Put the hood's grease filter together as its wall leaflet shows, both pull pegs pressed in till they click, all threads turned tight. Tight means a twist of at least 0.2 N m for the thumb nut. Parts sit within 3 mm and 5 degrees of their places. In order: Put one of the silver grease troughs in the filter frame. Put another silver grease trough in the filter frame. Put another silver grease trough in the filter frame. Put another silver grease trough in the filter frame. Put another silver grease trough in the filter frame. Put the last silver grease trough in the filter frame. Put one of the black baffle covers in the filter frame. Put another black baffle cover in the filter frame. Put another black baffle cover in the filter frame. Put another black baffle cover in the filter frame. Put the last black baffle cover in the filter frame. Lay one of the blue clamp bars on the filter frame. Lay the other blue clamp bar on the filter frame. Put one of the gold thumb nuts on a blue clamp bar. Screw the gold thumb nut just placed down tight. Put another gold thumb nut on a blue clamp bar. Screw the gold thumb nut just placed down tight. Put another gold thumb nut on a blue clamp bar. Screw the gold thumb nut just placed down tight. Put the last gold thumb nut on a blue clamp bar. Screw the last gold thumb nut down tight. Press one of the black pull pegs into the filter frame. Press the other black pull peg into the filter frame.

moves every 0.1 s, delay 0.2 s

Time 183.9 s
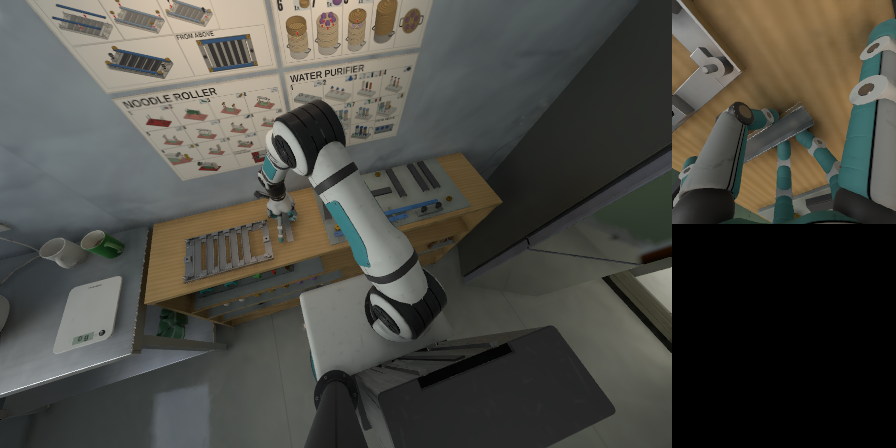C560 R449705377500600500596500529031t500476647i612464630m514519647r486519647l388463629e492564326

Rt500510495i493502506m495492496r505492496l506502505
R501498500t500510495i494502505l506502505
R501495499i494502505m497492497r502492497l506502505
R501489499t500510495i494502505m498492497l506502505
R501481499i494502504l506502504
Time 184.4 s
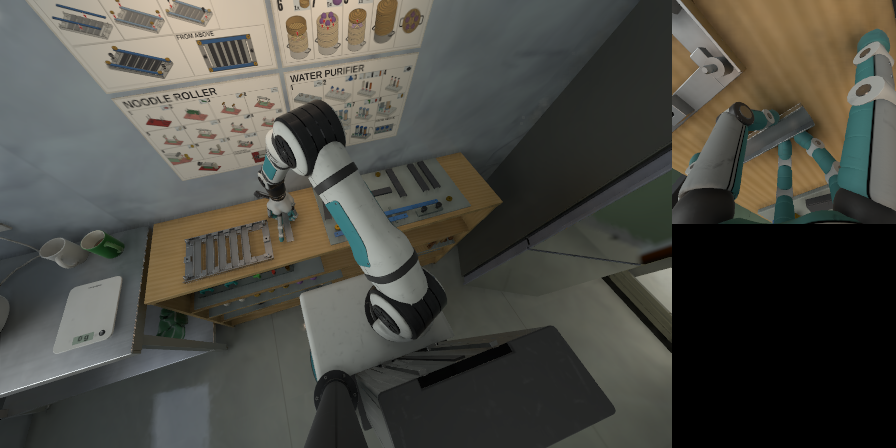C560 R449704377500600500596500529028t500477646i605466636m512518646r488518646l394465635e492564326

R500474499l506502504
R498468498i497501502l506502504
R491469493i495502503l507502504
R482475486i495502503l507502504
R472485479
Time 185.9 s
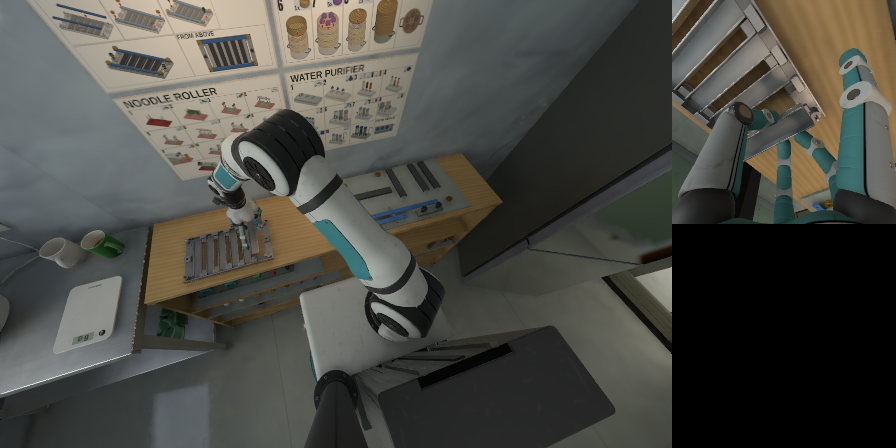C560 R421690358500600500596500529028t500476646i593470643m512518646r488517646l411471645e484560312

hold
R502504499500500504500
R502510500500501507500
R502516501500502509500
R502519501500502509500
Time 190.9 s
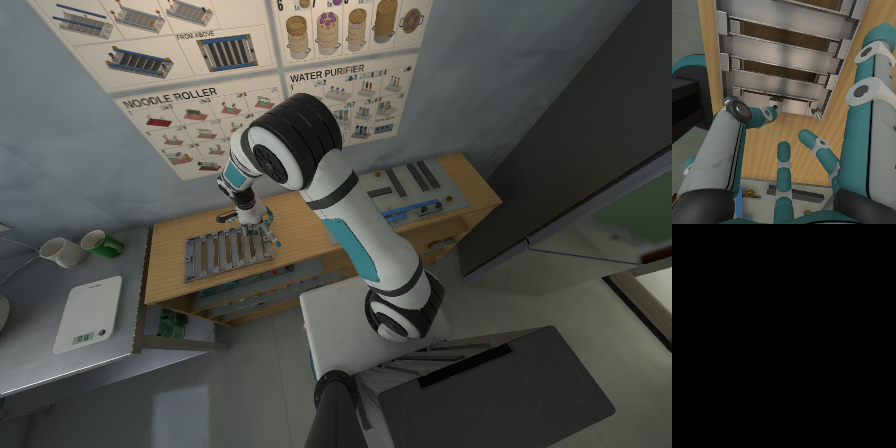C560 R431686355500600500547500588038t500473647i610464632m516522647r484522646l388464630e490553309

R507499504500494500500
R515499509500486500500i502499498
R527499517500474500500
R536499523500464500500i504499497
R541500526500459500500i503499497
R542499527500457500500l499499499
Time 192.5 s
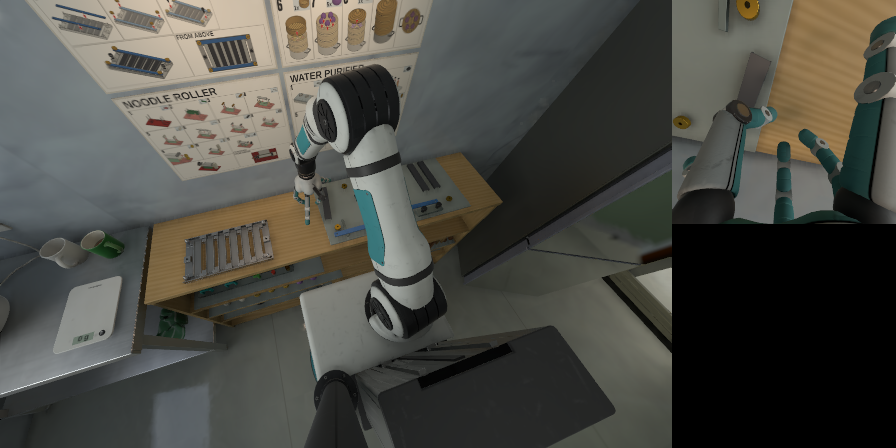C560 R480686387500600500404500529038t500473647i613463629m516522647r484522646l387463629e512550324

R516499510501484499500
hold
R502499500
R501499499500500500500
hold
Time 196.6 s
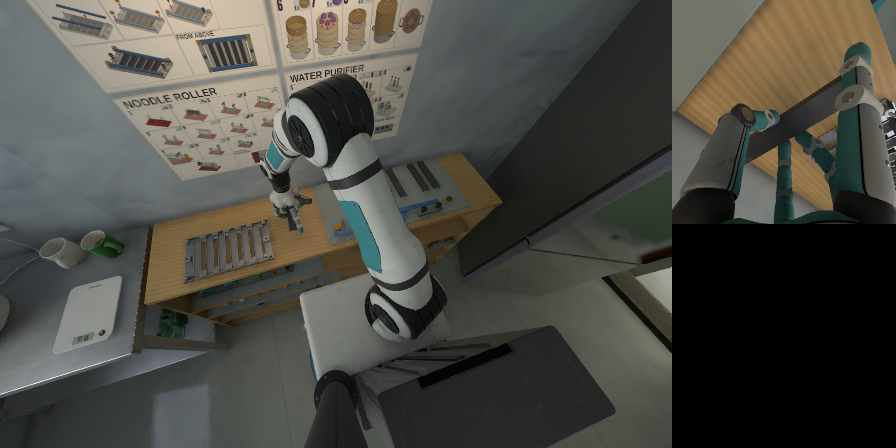C560 R454688371501600500402501479029t500478647i598468641m512518646r487519646l402468641e501551317

R444502462499496501500
R450502466499497501500
R458501471500498501500
R470500479500498501500
R482500486
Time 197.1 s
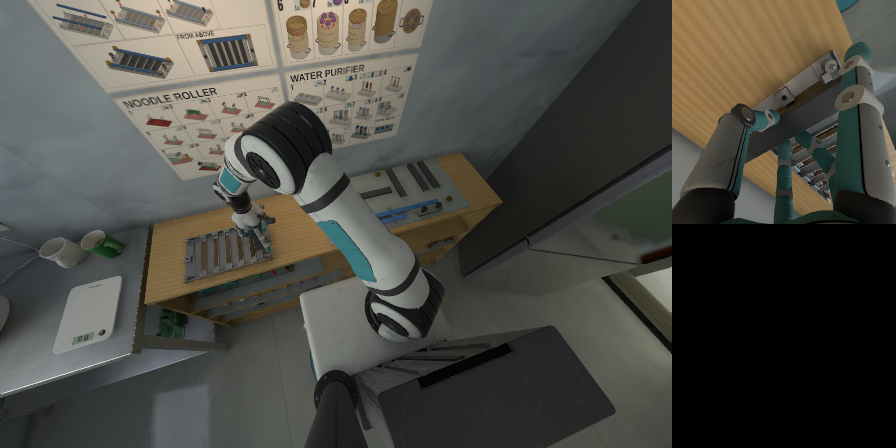C560 R423690350500600501404500473029t500478647i598468641m513518646r487519647l402468641e484557308

R492499494m498488495r501491496
hold
R501499499
hold
hold
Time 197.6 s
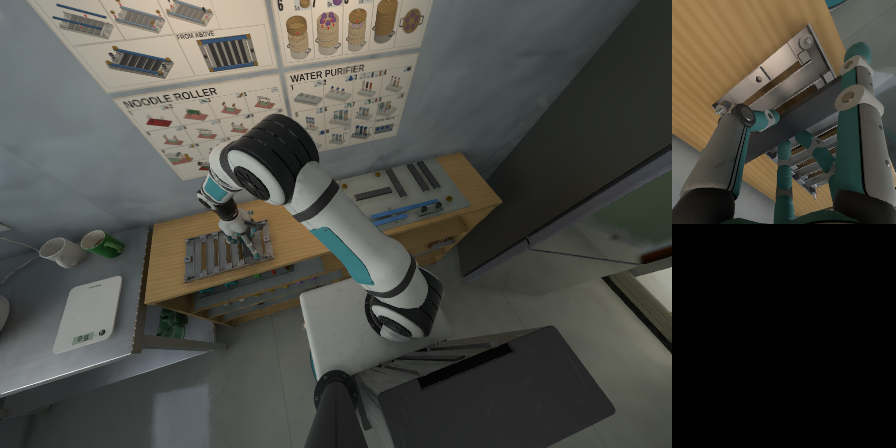C560 R417690347500600500404500472029t500477647i598468641m513518646r487518646l402468641e482558307

hold
R500503500501500497500
R499509500503501494500
R497515500504501492500
R497517499504501492500
R499514499503501495500
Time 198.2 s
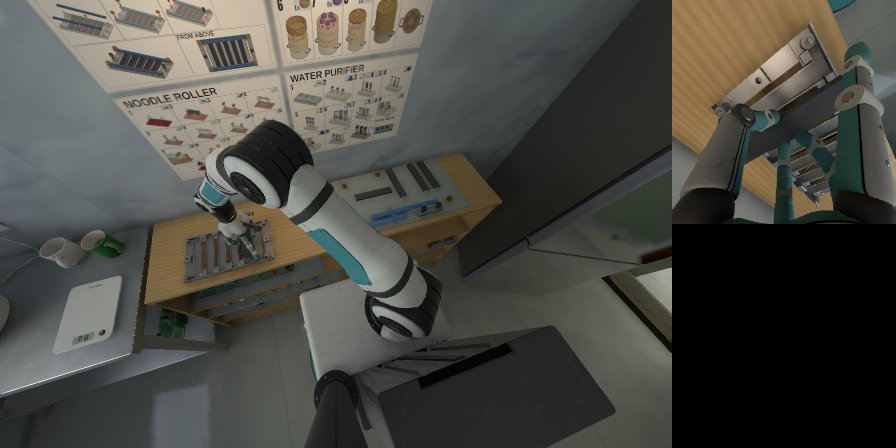C560 R417694347507600503404508473029t500477647i598468641m513518646r487518646l402468641e478563307

R501510499m498488495r500491497
R501505500502500501500
R501503499503499501500
R503501499502497501500
R505500500500496501500
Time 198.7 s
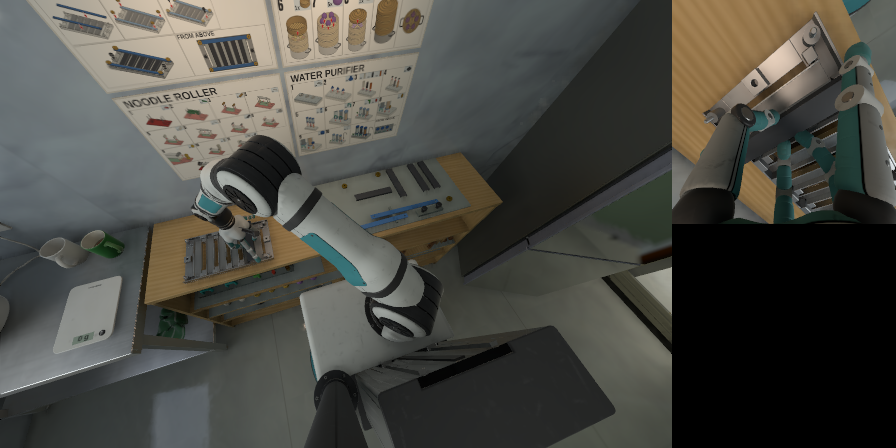C560 R416699347511599508404513474029t500477647i598468641m513518646r487518646l402468641e474567306

R505499500500497504500
R503500498501499507500
R500500495501500503500
R498501494500501497500
R498501496499501495500
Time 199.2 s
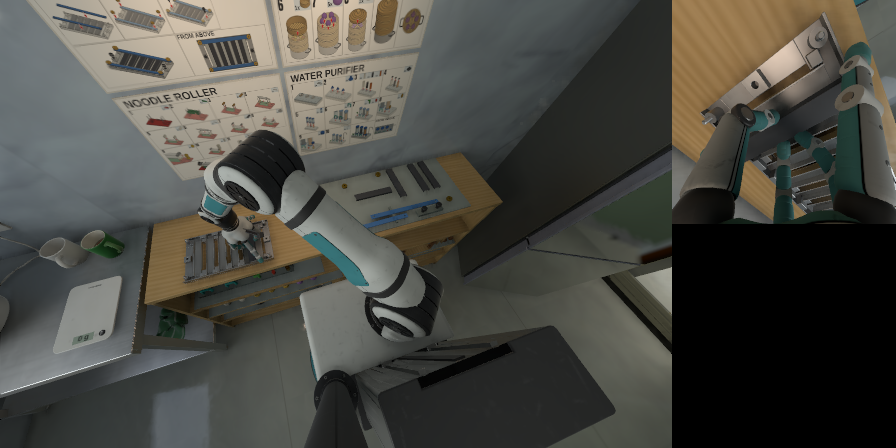C560 R417700347505599509405507470029t500477647i598468641m512518646r486518646l402468641e476564306

R500502498497501496500
R504501499497502498500m500489495r500492497
R507500500499504500500
R506501501498503503500
R503501501496501505500
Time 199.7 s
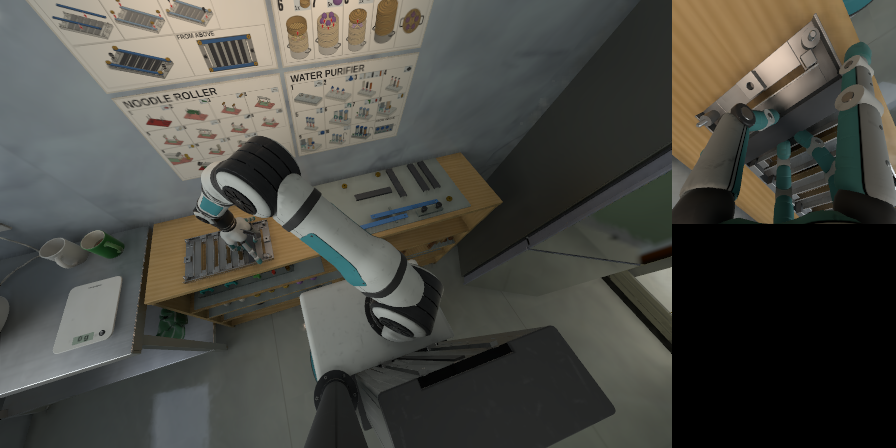C560 R418701346511599506404512473029t500477647i598468641m513517646r486518646l402468641e474567307

R502501502496499504500
R501500502t500511495i501500499m498493497r500494498
R500500501t500504498m500497499r500498499l499500500
R500499499t500499500i501500500m501500500r499500500
Rm501500500r499501500
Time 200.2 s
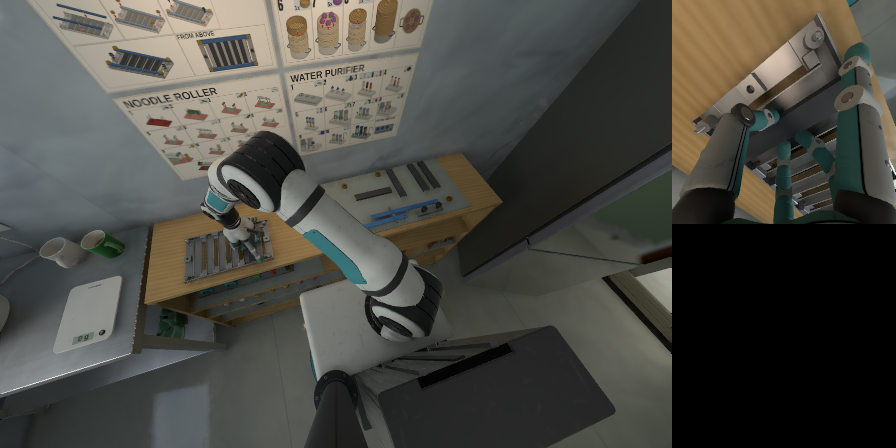C560 R417702347506600501404506473029t500476647i596469642m513518646r487518646l402468641e476567309

Rm501501500
Rt500500499r499501500l501500501
Rt500497500i500499500m502502500r498502500
Rt500497500i499500501r498502500l501500501
R501499500i501500500l499500499
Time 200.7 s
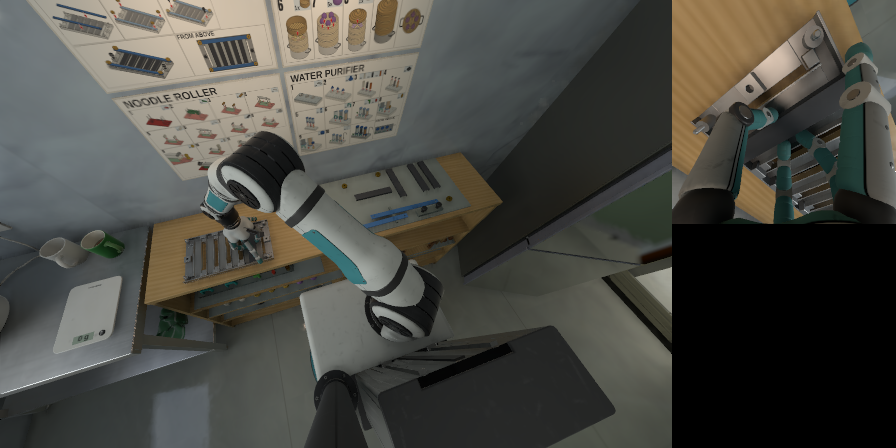C560 R417702347506600501404506473033t500474647i598468641m514519646r486520647l401468641e476567309

Rt500500499i507498495l493498495
R501498500i506498495m500501500l494498496
R501495499i511496491l488496491
R501489499500500501500i509497493m500501500l493498494
R503479500499499502500i508497493l495498495
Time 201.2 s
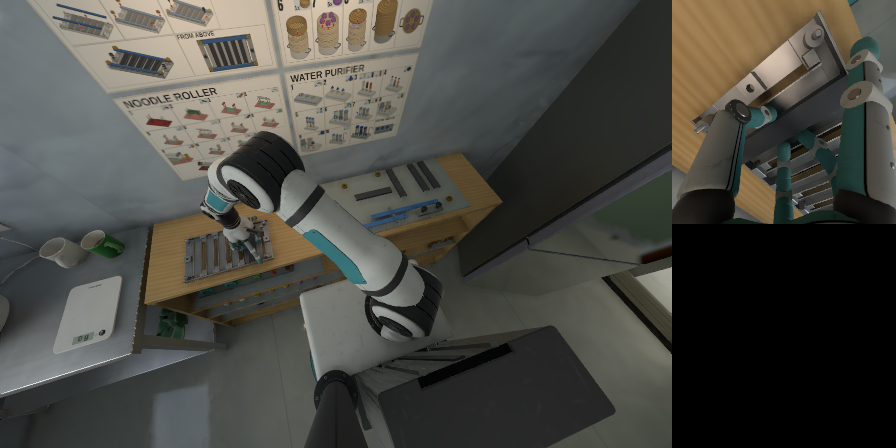C560 R417702347506600501404506473037t500472647i603467638m515521646r484521647l398467638e476567309

R507471503499497504500l494498495
R519472511499491504500i503499497
R533478520499485503500
R545486528499480501500
R552492532500476500500
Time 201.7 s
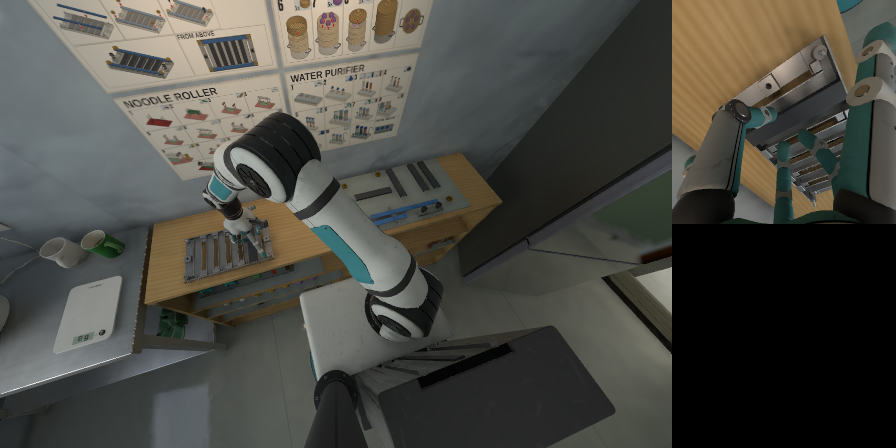C560 R425690352500600500408500461038t500472647i611464631m515522646r484521647l388463630e485556309

R555495534500474500500t500501500
R555495533500474500500
R554494533500474500500
R551495531501475499500
R540496524501481499500
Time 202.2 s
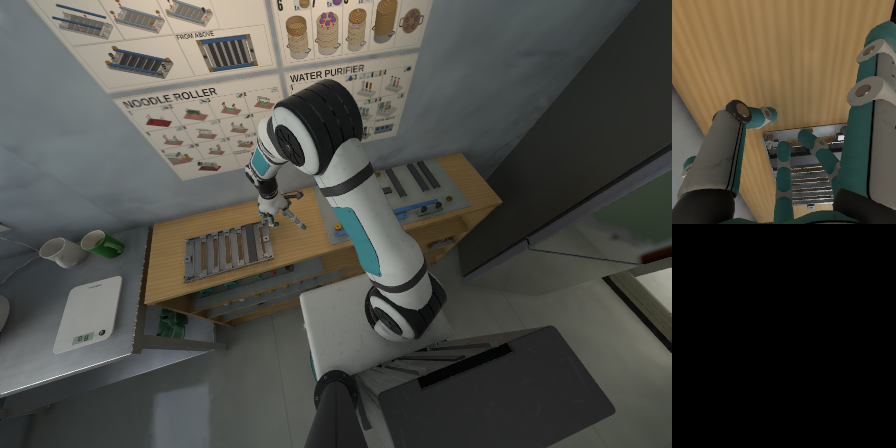C560 R453686369499600499436499423037t500473647i611464631m515522646r484521647l388463629e500550316

R527497515501488499500
R513498507500494500500
R504499502500498500500
R501499500
hold
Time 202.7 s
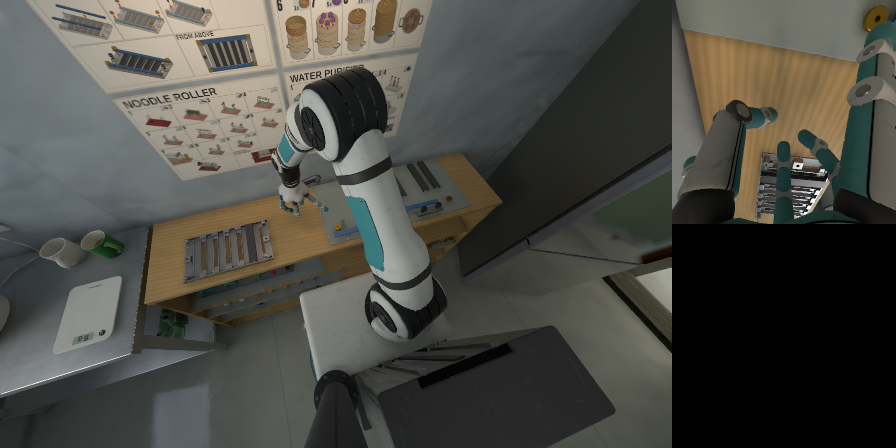C560 R465686376499600499453499412037t500473647i611464631m515522646r484521647l388463629e505549318

R502499500
R510499502500501500500
R520499506500503500500
R535499513500506500500
R549499518500508500500
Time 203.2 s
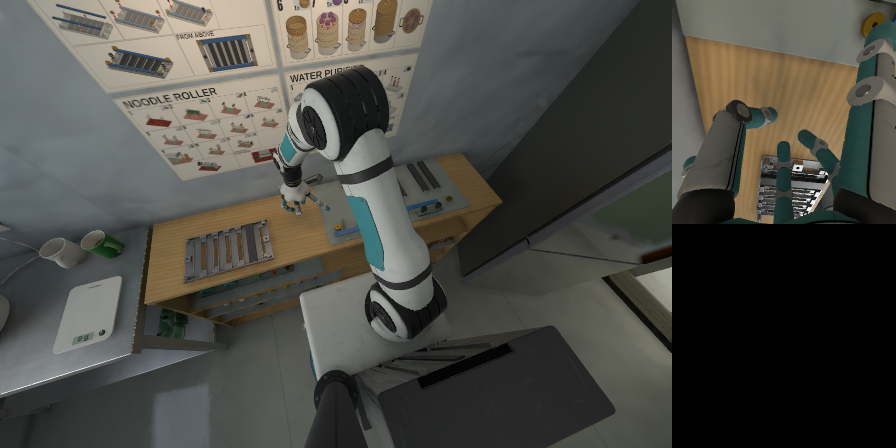C560 R469686378500600500451500413037t500473647i611464631m515522646r484521647l388463629e507549319

R558500521500510500500
R562500522501510500500
R563499522501510499500
R562499522500510499500
R562499523500510500500
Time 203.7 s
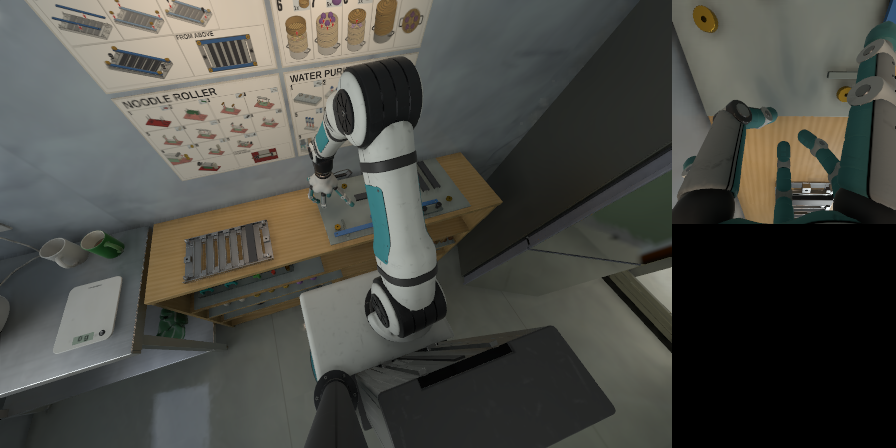C560 R499686389500600500437500422037t500473647i611464631m515522646r484521647l388463629e520547323

R563500523500510500500
R563500522500510499500
R562500522501510499500
R562499523501510499500
R562500523500510499500
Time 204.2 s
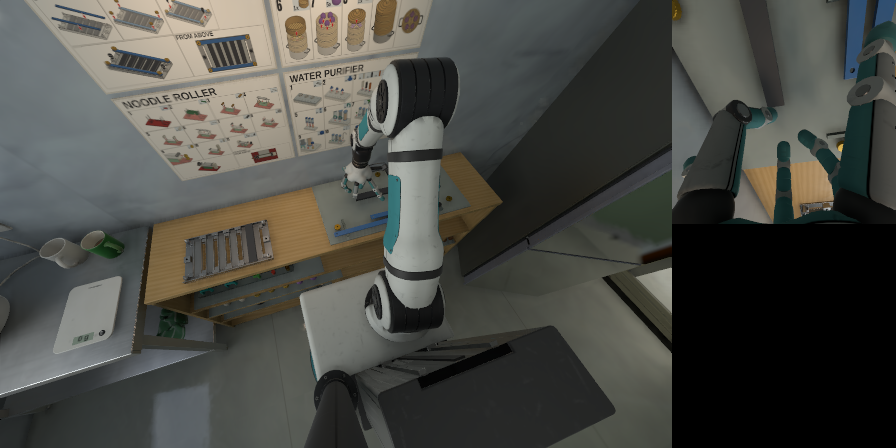C560 R529686399499600499425499434037t500473647i611464631m515522646r484521647l388463629e532549328

R562500522500510499500
R562500522500510499500
R562499522501510499500
R562500522501511500500
R562500522500511500500
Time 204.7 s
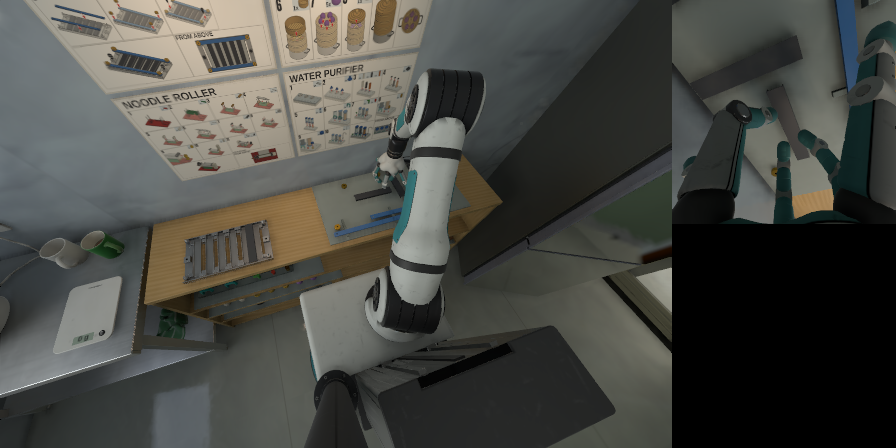C560 R565686413500600500413500451037t500473647i611464631m515522646r484521647l388463629e550558336

R561499522500510499500
R558499521501509499500
R553499519501509499500
R540500514500507499500
R525499509500504499500
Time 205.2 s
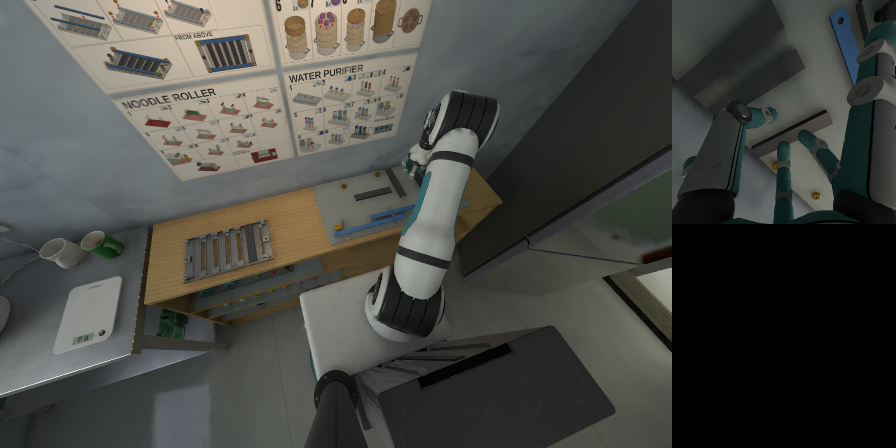C560 R594687423500600500406499467037t500473647i611464631m515522646r484521647l388463629e562569341

R511499504
hold
R499499499501500500500
hold
hold
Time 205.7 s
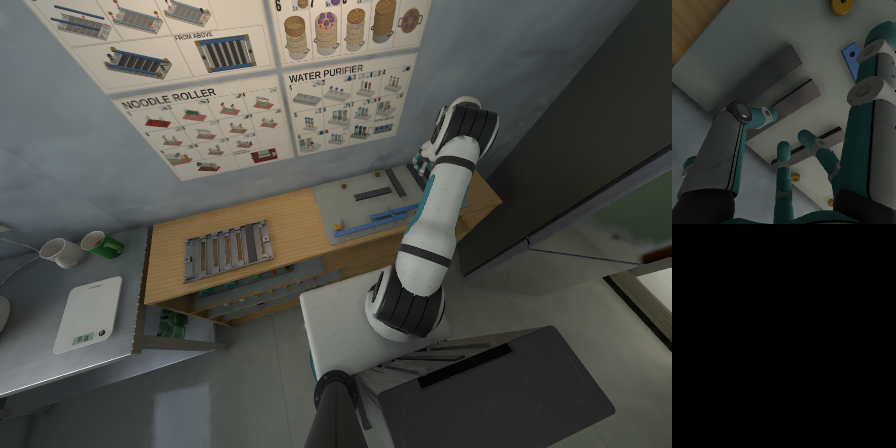C560 R604687427500600500404500472037t500473647i611464631m515522646r484521647l388463629e568577343

hold
hold
R498498499
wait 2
R499499498
hold
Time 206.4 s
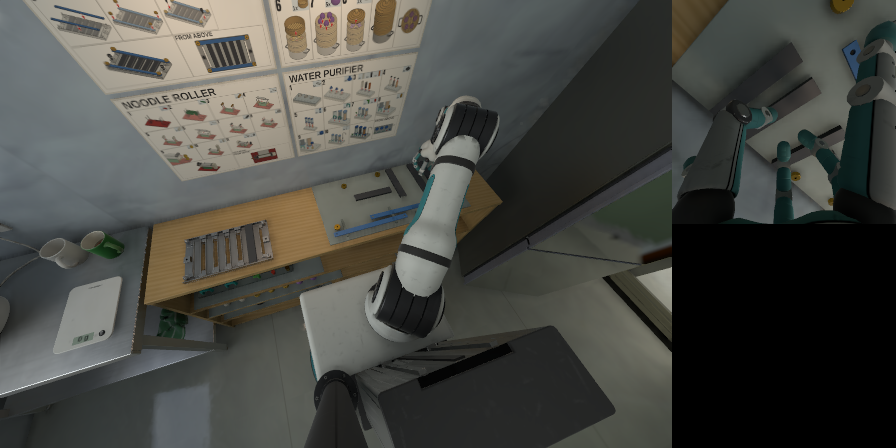C560 R604687427500600500404500472037t500473647i611464631m515522646r484521647l388463629e568576343

hold
R499506499
R499515499
R499524499
R499528499
R499526499
R499519499
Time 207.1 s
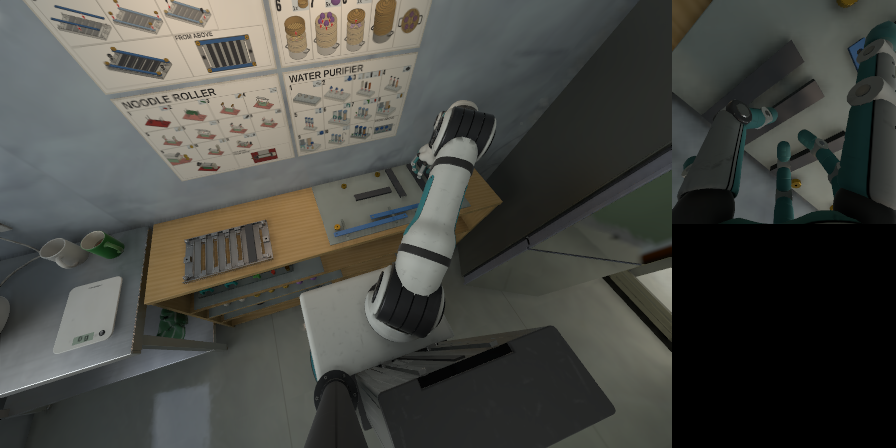C560 R603695427500600500404500472037t500473647i611464631m515522646r484521647l388463629e569581346

R499512499
R499507499
R499503499
hold
hold
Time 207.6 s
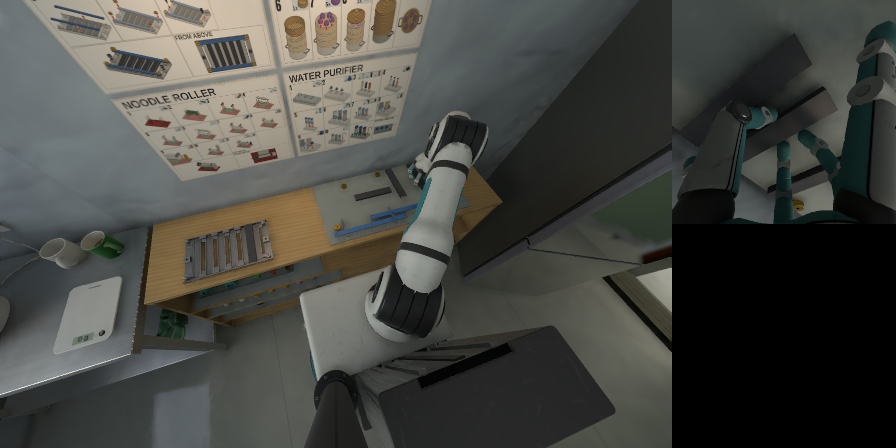C560 R603703427500600500404500472037t500473647i611464631m515522646r484521647l388463629e569585347

Rt500504500m498497500r502498500
Rt500505500m498496500r503496500
R500499498t500505500m497496500
Rt500501500m499498500r503496500
Rt500505497i501500499m498497498r502497498
Rt500509495i499501501m496494496r504495496l503501503
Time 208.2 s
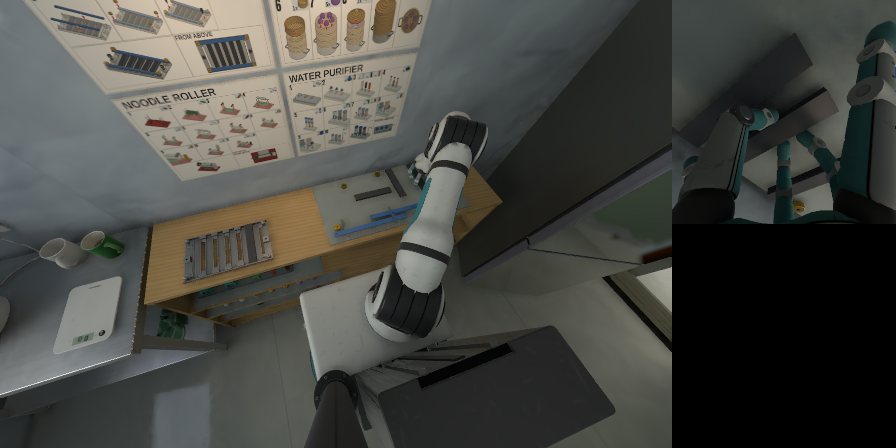C560 R603703427500600500404500472032t500476647i611464631m514519647r486519647l388463629e569585347

Rt500513494i495502504m495492495r506493495l506502505
Rt500511495i494502505l506502505
R499497499i494502505r503493496l506502505
R500494498i497501502l506502505
R500488498i498500501r502492497l506502505
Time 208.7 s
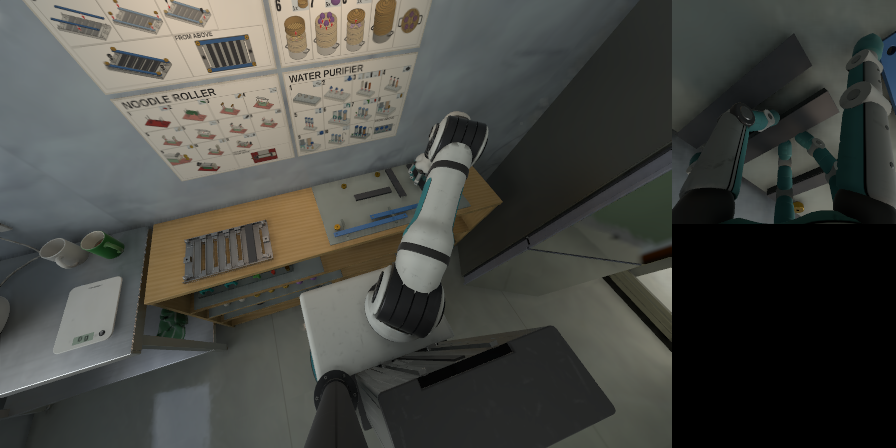C560 R603703426500600500404500472029t500477646i602467638m512519646r488519646l394465635e569585347

R500480498m497492497l506502504
R497472496i496501502
R493468492i495502503
R482471487i495502503l504501502
R469477484i495502503m498491496l505502503
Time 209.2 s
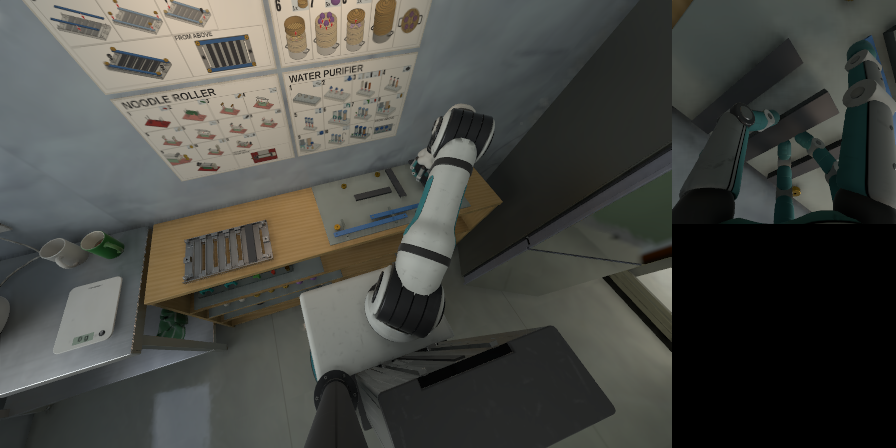C560 R602692425500600500404500472029t500477646i597468641m512519646r487518646l401468640e568577344

R457485481
R446494478i497501502l505502502
R440499475
R438500472r502492497l503501501
R438500471l502501501
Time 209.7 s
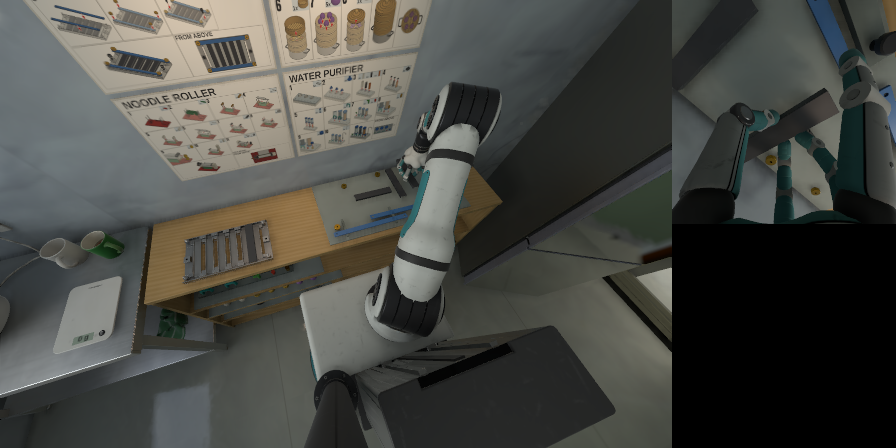C560 R581686416500600501404501472029t500477646i593470644m513518646r487518646l408470644e559563338

R438500471i501500499
R439500471
R440500471
R440500471i498500501m498491496
R439500471
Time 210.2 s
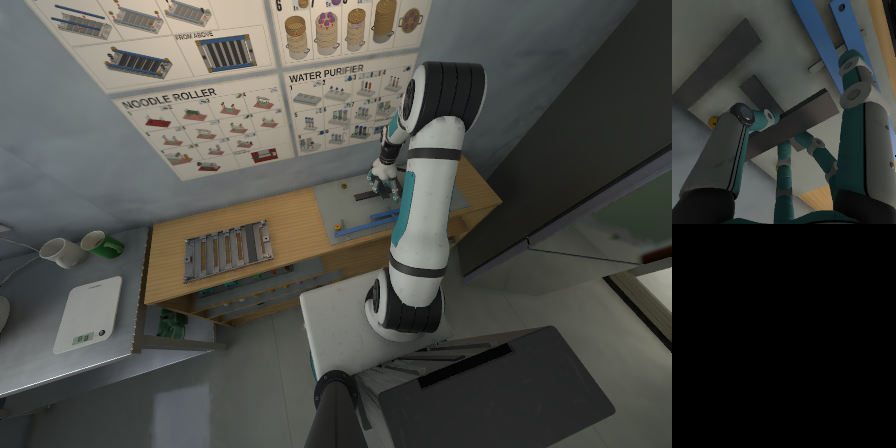C560 R548687402501600501404501472029t500477646i593470644m512518646r487518646l410471645e544552331

R439500471
R440501471
R440501471
R440500471499500501500
R440500471m499491497r501492497
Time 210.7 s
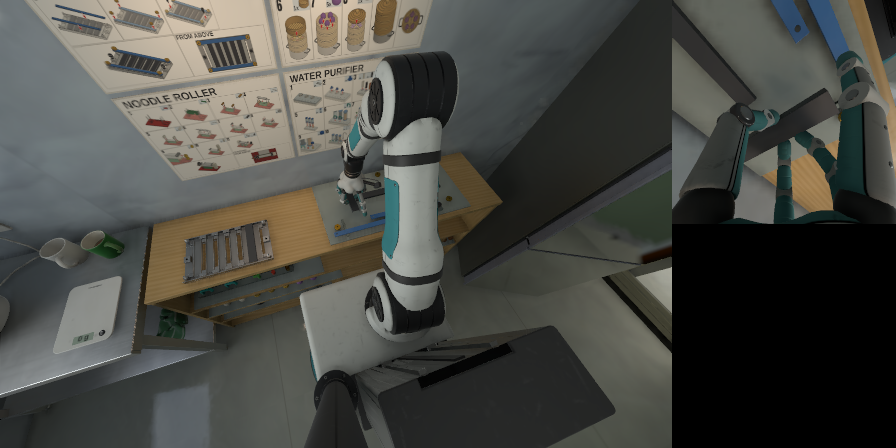C560 R512688385501600501404501472029t500477647i591470645m513518646r487518646l411471645e526545322

R440500471
R440500471
R440500472
R440501472
R439501472
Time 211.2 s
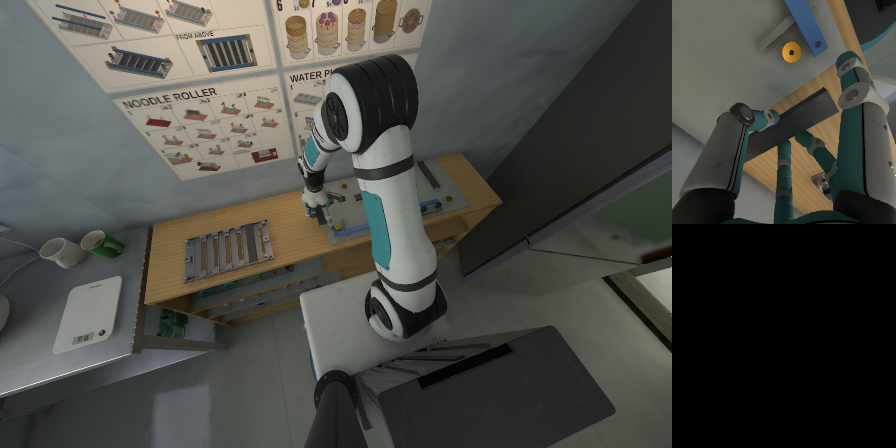C560 R479688370501600500404501472029t500477647i590470645m513518646r487518646l411471645e511545316

R439500471
R439500472r500491496
R440500472
R440500472
R440500471
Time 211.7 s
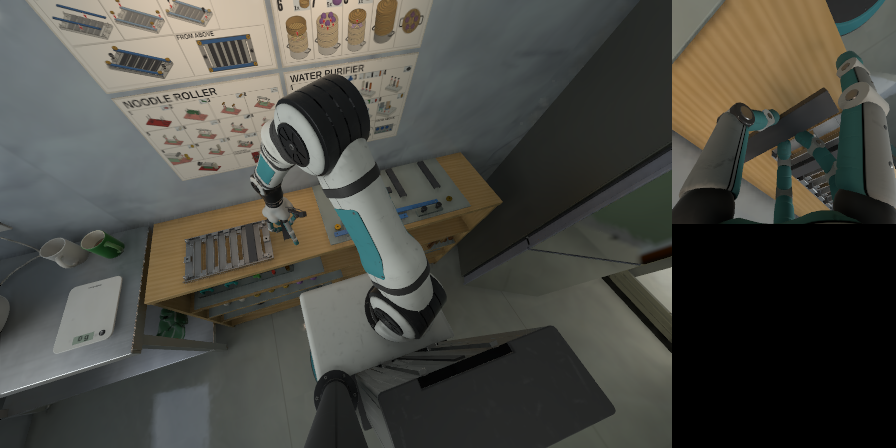C560 R446689355501600500404501472029t500477647i590470645m513518646r487517646l411471645e495549310

R440500471
R444500473
R451500477
R462500482t500512494r500493497
R475499488
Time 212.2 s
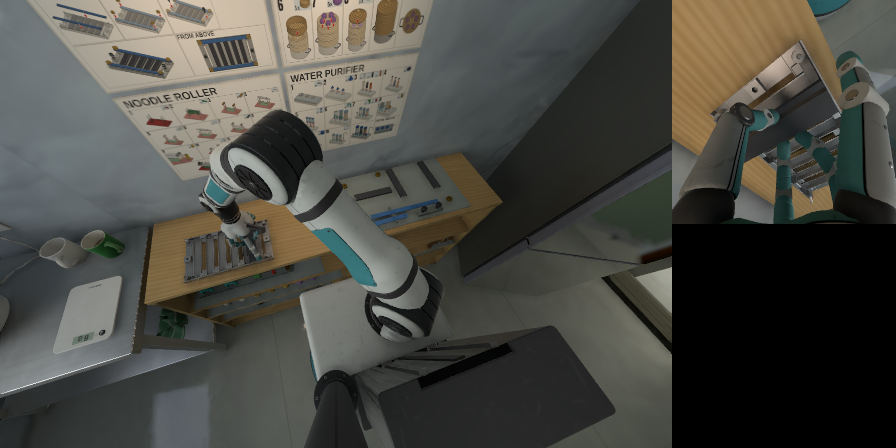C560 R415689341501600500404501472029t500476647i590470645m513518646r487517646l411471645e481558304

R487499493
R496499497
hold
hold
R501498500
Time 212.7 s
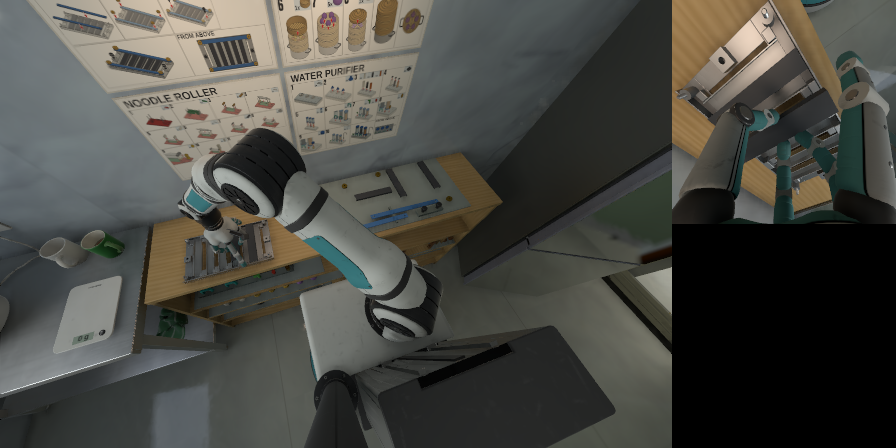C560 R408690338500600500404500472029t500477647i590470645m513518646r487518645l411471645e477561303

hold
R502498500
R503498500
hold
Rm500491496r499493498
hold
R501500499
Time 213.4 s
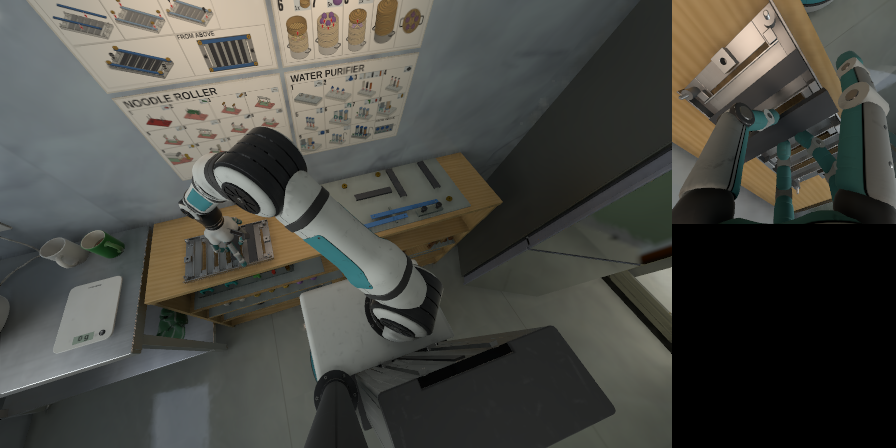C560 R408689338500600500404500472029t500477647i590470645m513518646r487518646l411471645e477560303

R500504499501500497500
R499509498501500494500
R498515497501499492500
R498518497502499492500
R499515498501499495500
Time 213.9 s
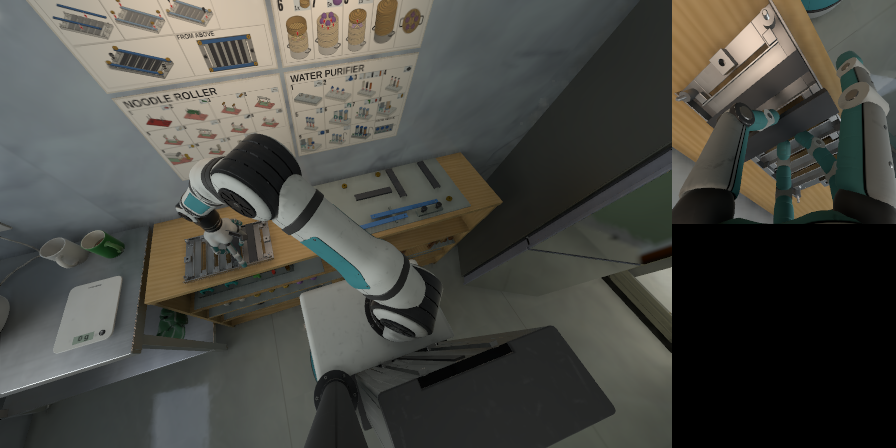C560 R408693338506600500404506472029t500477647i590470645m513518646r487518646l411471645e475563303

R500510499500500498500
R502505500499500499500
R502502500498501499500
R502500500498503500500
R504500501499504501500
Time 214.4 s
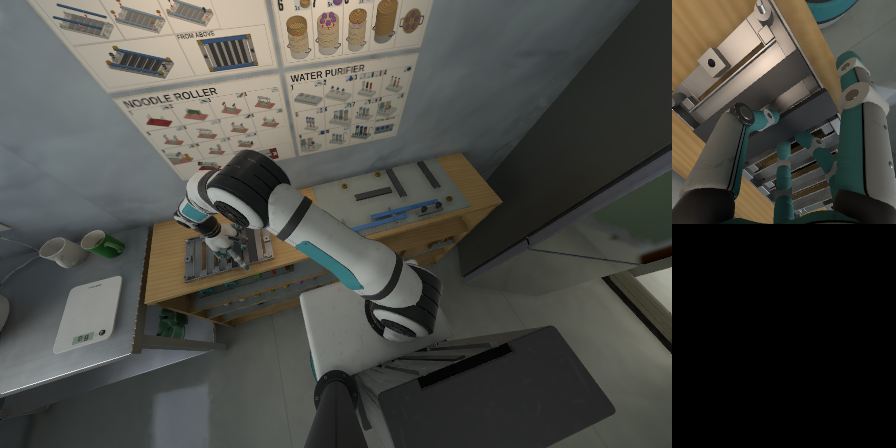C560 R407699338514599500405513471029t500477647i590470645m513518646r487518646l411471645e470571304

R504500501498503503500
R502500502497501505500
R498500503498500502500
R496500502501499498500
R497502500504499497500
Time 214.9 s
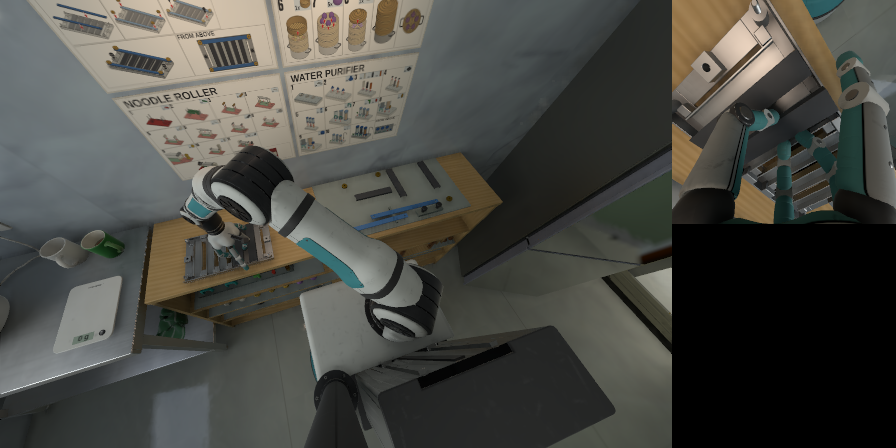C560 R408700338509599496404508475029t500477647i590470645m514517646r487518646l411471645e471570306

R499503500505498498500
R503502501503497500500
R506500502501497501500
R506501502500498504500
R504501500501500507500t500513493m499492497r498492498
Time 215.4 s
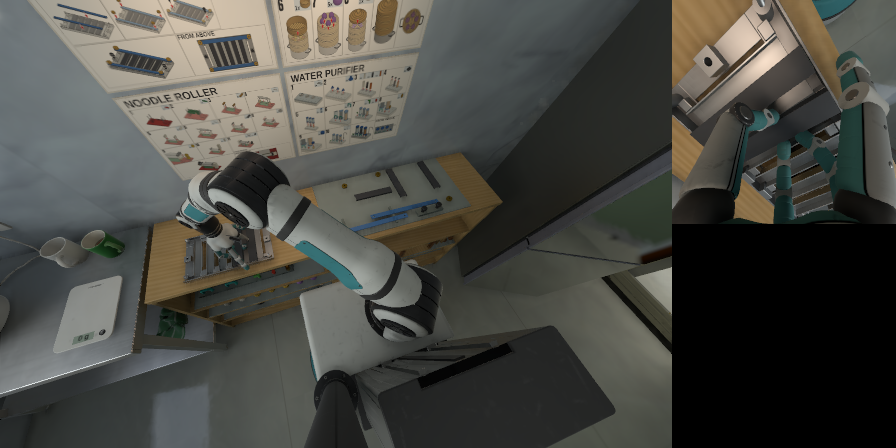C560 R408701339512599501405512472029t500477647i590470645m514518646r487518646l410471645e469572305

R503501499501501506500
R502501498t500509496m499494498r500495499
R501501498t500503499m500497499r500498499
Rt500499500m501500500r500500499l501500500
Rt500499500
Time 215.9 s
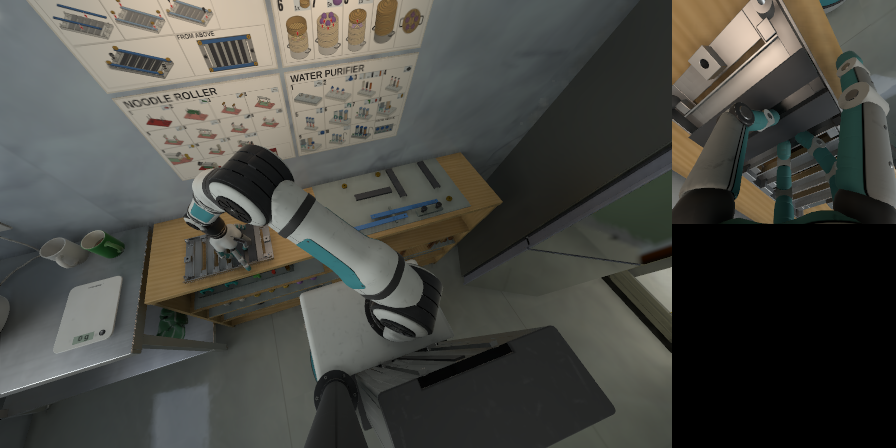C560 R408702338505600503404506472030t500477647i590470645m513518646r487518646l409471644e471569304

Rm501501500r499500500
Rt500499500m501501500r499501500
Rm502501500r498501500
Rr498501500l502500501
R501499499t500498500r499501500l502500502
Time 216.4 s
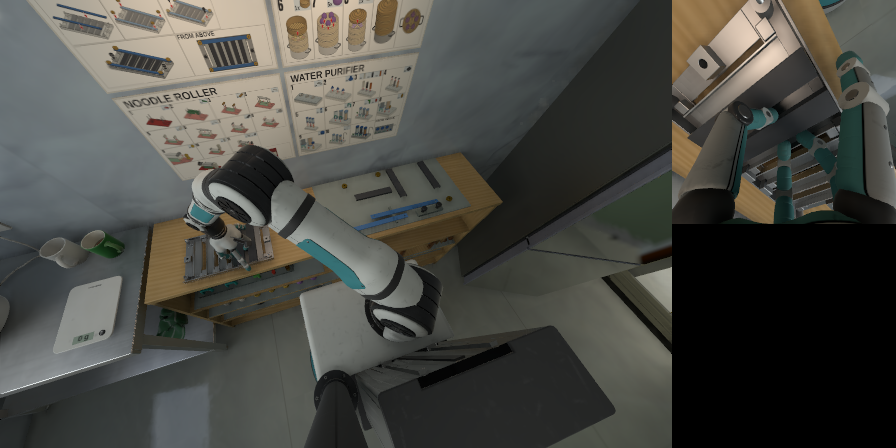C560 R408702338505600503404506472034t500474647i590470645m515520646r486520646l408471643e471569304

R501496499l503501502
R502490499499500501500l503501502
R503479500499500502500i501500499l501500500
R507470502498499503500i512496493m500501500l488496493
R521471507498495504500i516495490r499501500l482494489
